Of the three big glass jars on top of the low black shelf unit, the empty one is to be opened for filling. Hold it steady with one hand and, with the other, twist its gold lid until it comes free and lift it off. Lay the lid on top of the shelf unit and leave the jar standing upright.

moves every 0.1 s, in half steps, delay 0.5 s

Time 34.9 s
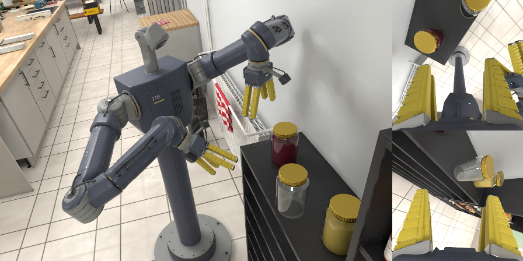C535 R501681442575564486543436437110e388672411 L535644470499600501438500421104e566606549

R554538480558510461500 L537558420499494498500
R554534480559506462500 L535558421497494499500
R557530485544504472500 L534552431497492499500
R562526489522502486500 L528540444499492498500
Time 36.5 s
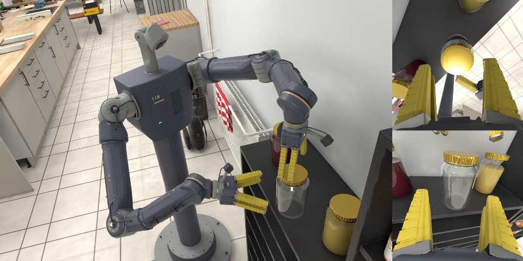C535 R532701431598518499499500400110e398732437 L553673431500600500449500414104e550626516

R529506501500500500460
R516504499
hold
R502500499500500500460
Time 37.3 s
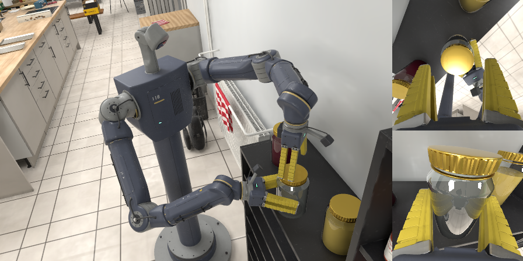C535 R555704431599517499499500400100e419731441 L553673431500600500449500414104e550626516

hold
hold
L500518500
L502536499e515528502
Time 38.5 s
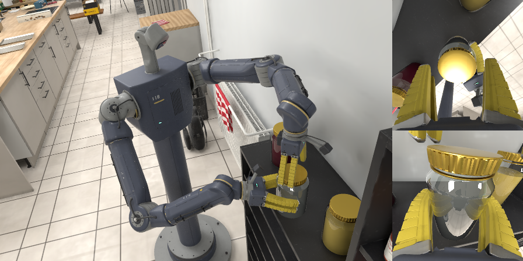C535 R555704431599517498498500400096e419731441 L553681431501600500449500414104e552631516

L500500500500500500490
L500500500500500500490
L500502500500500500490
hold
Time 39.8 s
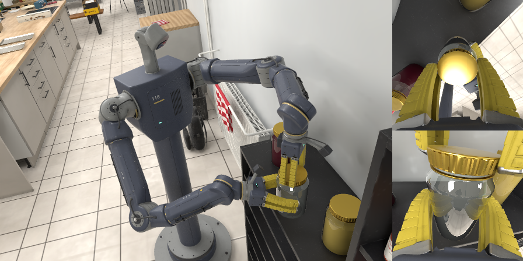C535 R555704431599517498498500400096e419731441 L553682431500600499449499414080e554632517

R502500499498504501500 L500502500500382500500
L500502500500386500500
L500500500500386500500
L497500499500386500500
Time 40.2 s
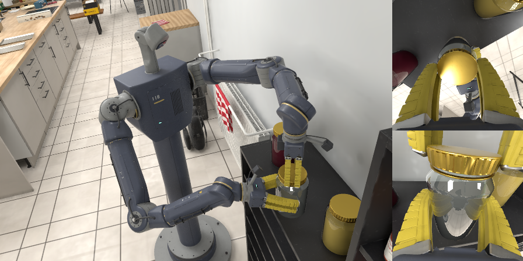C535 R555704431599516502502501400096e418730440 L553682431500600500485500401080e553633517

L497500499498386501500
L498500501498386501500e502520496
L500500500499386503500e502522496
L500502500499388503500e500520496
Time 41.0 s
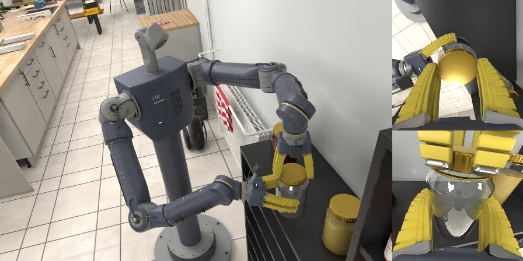C535 R555704431599517499499499400096e419731441 L553682431501600500600499497080e554638516

L498500501498388501500
L499500498498386501500
L499500498498386501500e497526492
L497500499498386501500
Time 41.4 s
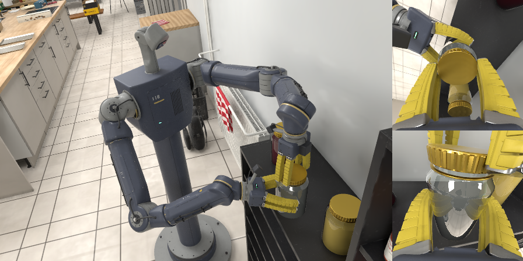C535 R555704431599516499499500400096e419731441 L553682431501600500569499572080e554642515

L499500498498388501500
L499500498500392500500
L499500498499394498500
L497500499499396498500e501504502
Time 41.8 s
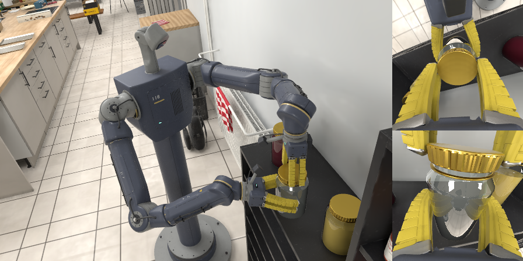C535 R555704430599516499499499400096e419731441 L553681431500600500493500600080e554645514

L499500498499398498500e502496503
L500498500500424500500e502492503
L500494500500464500500e501490502
L500488500e499484503
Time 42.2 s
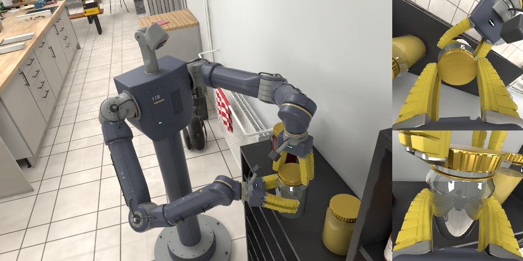C535 R555704430599516499499500400096e419731441 L553681431500600500423500563080e553649513

L499480498e498478501
L499482498e498480501
L500490500
hold
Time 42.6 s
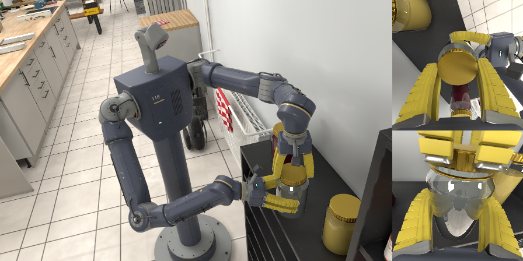C535 R555704431599517499499500400096e419731441 L553681431500600500400500506080e553649513

hold
L502498503
R499500498500502500500 L523492514500506500500
L549486528500514500500e531472534
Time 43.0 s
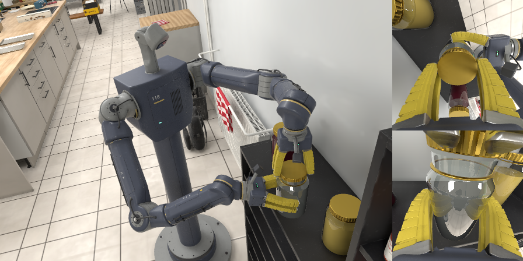C535 R555704431599517499499500400096e419731441 L553678431501600500400501505080e553645513

R500498500500502500500 L574486545498516501500e545462552
L588492556499516503500e550470560
L594504558501516502500
L591518553500516500500
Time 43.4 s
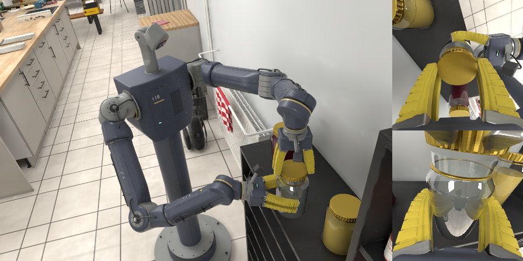C535 R555704431599517499499500400096e419731441 L554678431501600500400501506080e553645513

L569550541500516500500
L546582528500516500500
L522602512502516499500
L508610505502516499500
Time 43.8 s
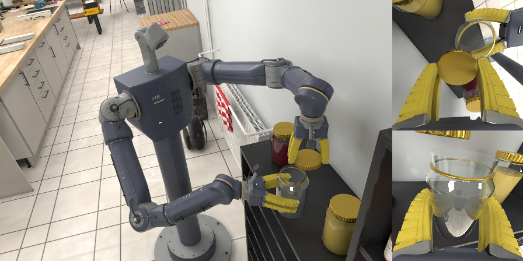C535 R555704430598517498498500400096e419731441 L570675441500600500402500518080e562639523

L500612500499516498500
L498608501497516499500
L498588501498516501500
L500564500500514500500
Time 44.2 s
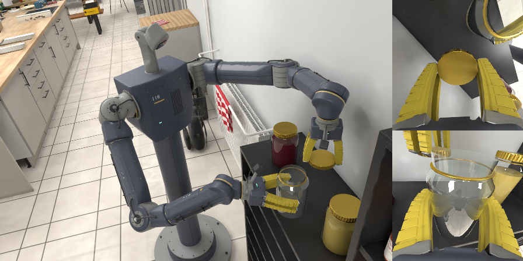C535 R555704430598517498498500400096e419731441 L583688449500600500404500529080e570644532

L499544498500508500500
R500500500500500500510 L500530500500504500521
L500520500
L500514500
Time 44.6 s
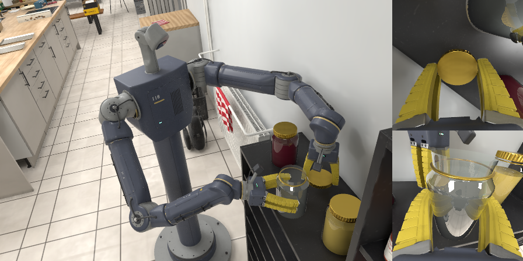C535 R555704430598517498498500400096e419731441 L583711449500600500409500541080e573659534

hold
hold
hold
hold
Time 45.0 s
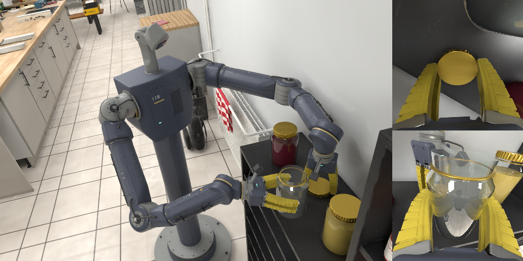C535 R555704430598517498498500400096e419731441 L583720449500600500411500546080e573666534

hold
hold
R478498502 L503478501
R452494502 L503452501500498500500
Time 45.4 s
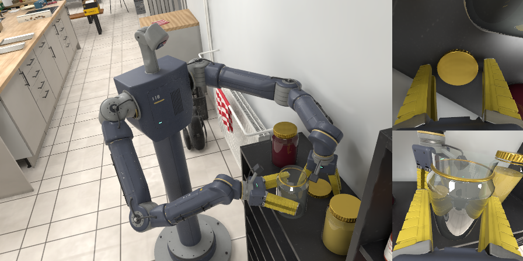C535 R555704430598517498498500400110e419731441 L583721449500600500411500546101e573667534

R430488502 L500428500
R423486502502498499500 L500420500
R417486501 L501414502
R416486502 L500416500
R423486502 L500424500
R437488502 L500436500
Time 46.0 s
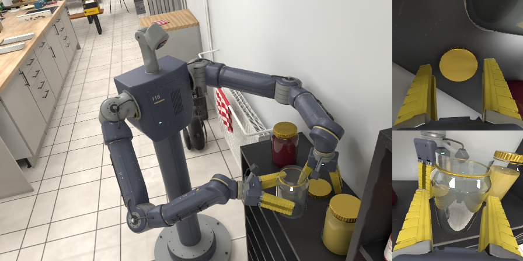C535 R550704431598517497497500400110e415732440 L583716449500600500411500545101e574664534

R463494502 L500460500
hold
R500500500
hold
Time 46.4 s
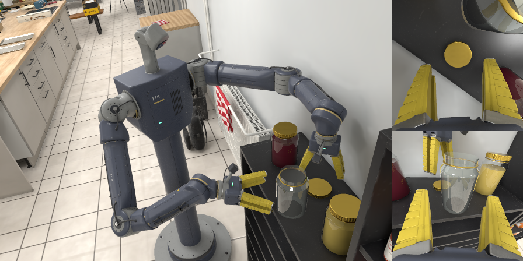C535 R533701431599517498498500400110e400733438 L583699449500600500411500545101e573652534

hold
hold
hold
hold
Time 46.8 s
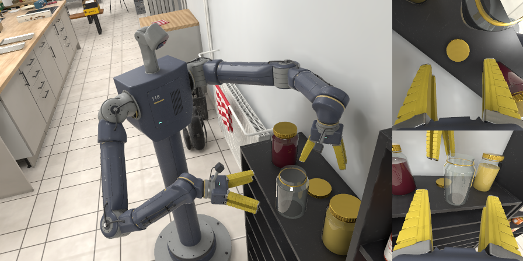C535 R524699431599517498498500400110e392733437 L584690449500600500411500545101e572646533

hold
hold
hold
hold
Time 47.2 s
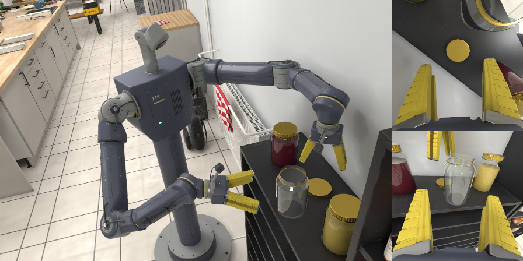C535 R524699431599517498498500400110e391733437 L583690449500600500411500545101e572646533

hold
hold
hold
hold
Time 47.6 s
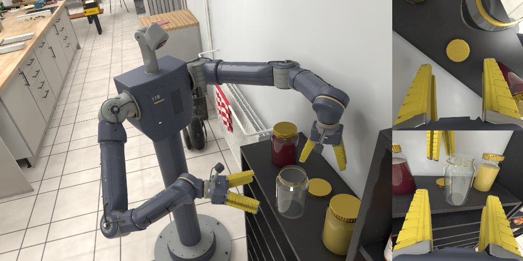C535 R524699431599517498498500400110e391733437 L583690449500600500411500545101e572646533

hold
hold
hold
hold
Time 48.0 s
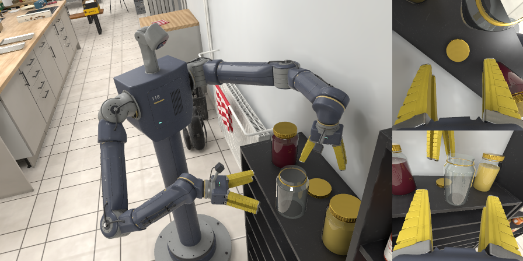C535 R524699431599517498498500400110e391733437 L583690449500600500411500545101e572646533

done
